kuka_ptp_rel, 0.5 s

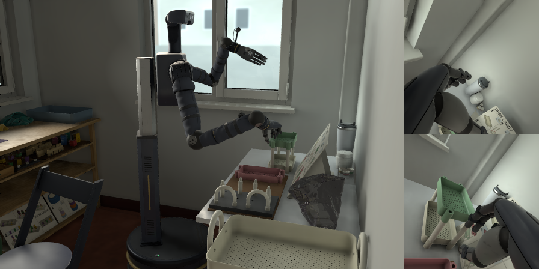R joints 8 19 28 101 -111 87 129, 499 -325 211, 24 34 -91, 70 58 40, 30, tips 15 24 124, 24 70 126, 6 69 125, -10 40 66, -22 39 60. L joints 63 39 -25 125 54 -87 121, 540 116 584, 38 -86 -33, -85 -47 25, 96, tips 15 12 123, 21 -106 124, 4 -106 125, -13 -107 122, -28 -104 102. Torso joints 765. Base. Camera -30 -2039 690, 11 96 -25, 99 -11 0

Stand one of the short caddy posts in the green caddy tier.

R: PTP_REL {A1 -7.43, A2 -0.80, A3 7.54, A4 8.58, A5 -8.93, A6 0.23, A7 16.14}
R: GRIP(30.6)
R: SET_thumb({thumb_x -0.5, thumb_y -1.1, thumb_z 0.5})
L: PTP_REL {A1 -0.05, A2 0.04, A3 0.03, A4 -0.02, A5 0.02, A6 0.05, A7 -0.04}
